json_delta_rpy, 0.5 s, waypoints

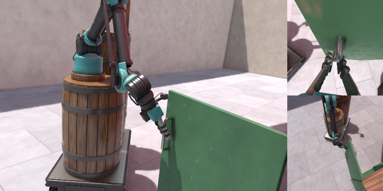R 706 396 631, -24 51 -82, 91 42 0, 11. Camera 1607 263 1032, -97 3 -26, 1 100 8

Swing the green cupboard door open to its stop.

{"arm": {"position": {"x": 82.8, "y": -89.7, "z": 0.1}, "rotation": {"roll": 0.0, "pitch": 0.0, "yaw": 8.4}, "grip": 0.00}}
